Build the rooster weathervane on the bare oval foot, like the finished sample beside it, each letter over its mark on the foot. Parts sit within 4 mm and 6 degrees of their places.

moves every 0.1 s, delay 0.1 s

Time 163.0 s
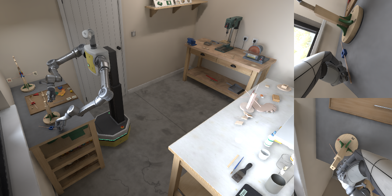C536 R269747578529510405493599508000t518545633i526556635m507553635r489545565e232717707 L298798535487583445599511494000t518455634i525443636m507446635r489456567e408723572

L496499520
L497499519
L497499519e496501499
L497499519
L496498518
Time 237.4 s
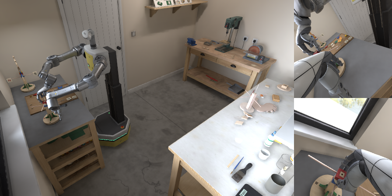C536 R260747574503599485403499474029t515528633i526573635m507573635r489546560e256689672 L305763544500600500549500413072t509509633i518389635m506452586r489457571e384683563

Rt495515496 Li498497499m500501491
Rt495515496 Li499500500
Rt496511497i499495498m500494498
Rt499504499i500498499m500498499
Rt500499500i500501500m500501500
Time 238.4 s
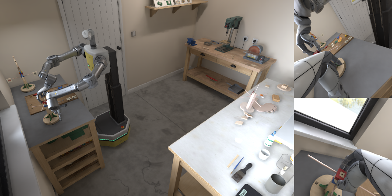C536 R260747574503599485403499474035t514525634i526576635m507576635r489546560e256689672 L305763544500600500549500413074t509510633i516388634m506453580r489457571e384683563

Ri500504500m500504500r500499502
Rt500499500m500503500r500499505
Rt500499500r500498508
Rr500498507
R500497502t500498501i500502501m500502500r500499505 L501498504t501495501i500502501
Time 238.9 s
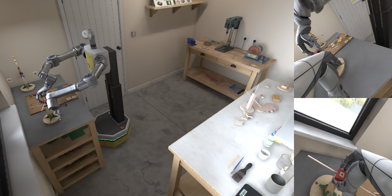C536 R260747574503599485403499474042t514522634i526580635m507580635r489544568e256689672 L305763544500600500549500413074t509510633i516388634m506453580r489457571e384683563

R500489503t499495500i500506500m500505500r500500503 L506496515t501491501i500505501
R499480507t499495500m500505500r500500502 L511494529t502489501i500508501e518490501
R495476516500499500500 L516492544500499500500t502489500i500509500e526485502
R489477526500497499500 L516490555t502490499i500510500e529484504
R481483538501494499500 L509491561500499500500t502490495i500510499e522487504
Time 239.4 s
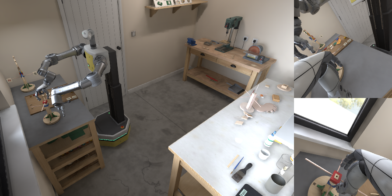C536 R257737581504599485404499471053t513516634i526586635m507585635r489544571e250684677 L311760563500600499550500414049t512493633i517402635m506453580r489457571e396677564

R473490547502492500500 L499492563501498500500t502490492i499510495e512490503
R470496552502490500500 L490494562501498500500t503490490i500510492e500492501
R471499552502488500500 L484496561501498500500t502491493i500509490
R472500552502487500500e464505554 L479497560t502491496i501509493
R472501552502487500500 L476498559501498500500t501493499i500509497
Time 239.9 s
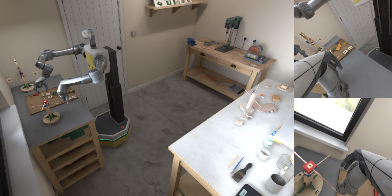C536 R242736607505599488412499452053t513516634i526586635m507586635r489544571e229683703 L304758594500600500553499415025t515477622i517419624m506453580r489457571e395672565

R472501552502487500500 L474499558500498500500i501510499e466500497
R472501552502486500500 L471499557500498501500i501511500e460497498
R472502553502486501500 L469500556500498501500t501498500i501505500e454499500
R472503553501486501500 L467502555501497501500t501496500i501505500e449504503
R472501552501487501500 L465505553
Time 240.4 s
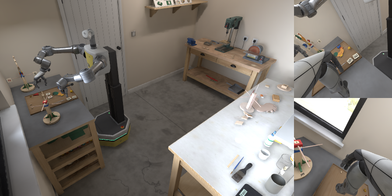C536 R228737634506600492427499432053t513516634i526586635m507586635r489544571e217684736 L288759623501600500557500418014t516472622i518430624m506453580r489457571e374672565

R472501551501488501500 L464510551500498501500t501495500i500503500
R473502551500490501500 L461516546500498501500t501495500i500502500
R474502549500492501500 L458521540500498501500t500499500
R478501542500494501500 L456530529500498501500t500497499i500505498m500500499r500500499
R484500532500495501500 L457537518500498501500t500499500i500501500m500500501r500500501
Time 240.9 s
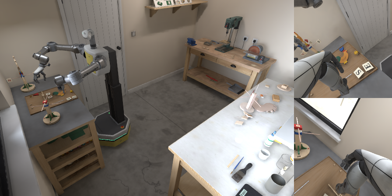C536 R214738658504600492438497421053t513516634i526586635m507586635r489544571e217683767 L267770643502600500559499419007t517467622i518434623m506453579r489457571e346683571

R492500517 L458542507500498501500t500497499i500502499m500500501r500499500e461535520
R498500505 L461543501500498502500t500499500i500499500r500500501e467531520
L467538498500498502500i500499500
L475530497
L486517498
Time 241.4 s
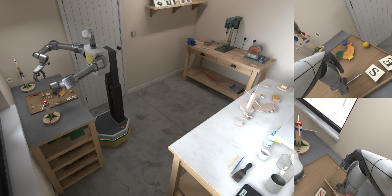C536 R212738661504600493439497421053t513516634i526586635m507586635r489544571e218682772 L250789644501600501561500421007t517466622i519433623m507453580r489457572e330698581

hold
L500500499
hold
hold
hold
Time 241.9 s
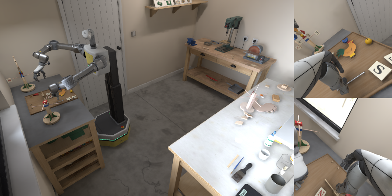C536 R212738661504600493439497421053t513516634i526586635m507586635r489544571e218682772 L249790644500600500561500421007t517466622i519432623m507453580r489457572e329699582

L502499499
R503499498 L503499498
hold
L503500499
hold
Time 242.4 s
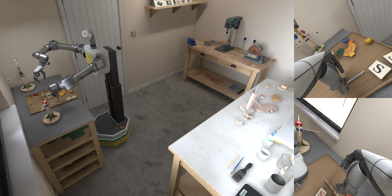C536 R213738661504600493439497421053t513516634i526586635m507586635r489544571e218682771 L249790643500600500561500421007t517466622i519432623m507453580r489457572e330699581

hold
L502509501
L503518501
L504521501
L502517500
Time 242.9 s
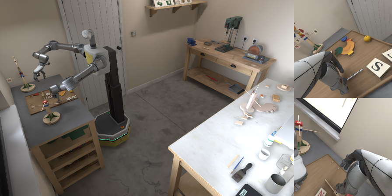C536 R213738661504600493439497421053t513516634i526586635m507586635r489544571e218682771 L250797644500600500561500421007t517466622i519432623m507453580r489457572e330704582

L502513500
L502509500
L502506500
L502504500
hold
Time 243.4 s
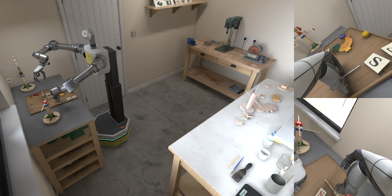C536 R213738661504600493439497421053t513516634i526586635m507586635r489544571e218682771 L250801643500600500561500421007t517466622i519432623m507453580r489457572e329707583

hold
Lt500499500i500501500
Lt500496500i500504500
hold
Lt500496500i500505500
Lt501496500i501505500
Lt501496500i501505500
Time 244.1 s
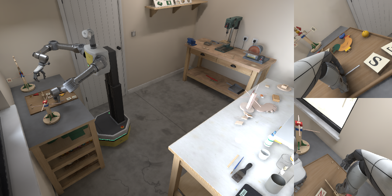C536 R213738661504600493439497421053t513516634i526586635m507586635r489544571e218682771 L250801643500600500561500421000t518461622i519437624m507453580r489457572e329708583

Lt501496500i501505500
Lt500496501i500505500
Lt501496501i500504500
L502497501t500499500i500501500
L502493501t500497498i500503498m500500499r500500498
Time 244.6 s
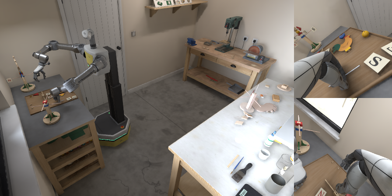C536 R213738661504600493439497421053t513516634i526586635m507586635r489544571e218682771 L250801643500600500561500421000t518457623i519443624m507453580r489457572e330707583

L502487500t500494496i501506496m500500496r500500497e497488499
L502481500t500493496i501507495r500500497e498485498
R502499500 L501476500t501492497i502508496m500500497r500500497
L502475501t501491497m500500497r500500497
L502484500t501492497m500500497r500500497
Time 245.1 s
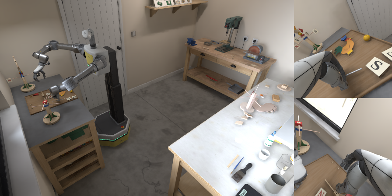C536 R213738661504600493439497421053t513516634i526586635m507586635r489544571e218682771 L250793643500600500561500421000t518457622i520443624m507453576r489457568e330700581

Lt501492497m500500497r500500497
L501499500t500493497m500500497r500499497
hold
Lt500493497m500500497r500499497
hold
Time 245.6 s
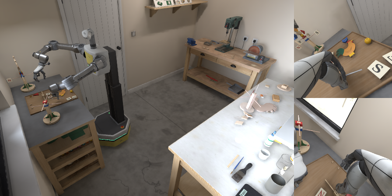C536 R213738661504600493439497421053t513516634i526586635m507586635r489544571e218682771 L250790643500600500561500421000t519456622i521443624m507453571r489456563e330699581

L503498501t501493497m500499497r500499498
hold
hold
Lt501492497m500499499r500499499
hold
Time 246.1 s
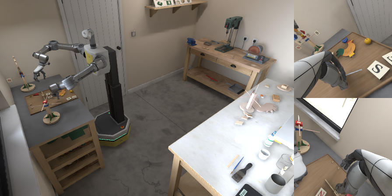C536 R213738661504600493439497421053t513516634i526586635m507586635r489544571e218682771 L250790644500600500561500421000t518456622i521443624m507452568r489455561e330699581

hold
L502485499499500502500
L503469497498499505500
L504454495496499508500
L506447493495499510500
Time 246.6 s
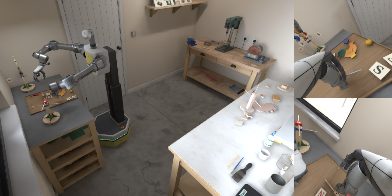C536 R213738661504600493439497421053t513516634i526586635m507586635r489544571e218682771 L250779642494600497562502421000t518456622i521443624m507451567r489454560e335694578

L506443493494499513500
L506443493493498514500
L505443494492498515500
L505444493491498516500
L505446490490498516500
